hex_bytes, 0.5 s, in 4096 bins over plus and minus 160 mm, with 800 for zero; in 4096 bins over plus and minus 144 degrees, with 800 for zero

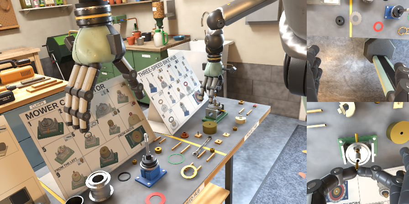R 231 411 1014, 1 100 1, -67 1 -74, 0, tips 0 -11 129, 23 79 145, 0 6 131, -23 79 145. L -100 175 425, 0 100 -1, 68 0 73, 126, tips 0 76 145, 23 -74 147, 0 -74 147, -23 -74 147. Base. Camera 535, -4 39 92, 99 11 0

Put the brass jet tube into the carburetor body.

7F78178287FD7FA800FFF800800800800800800800800800800800800800800800800800800000800800800800800800800800800800800800800800800
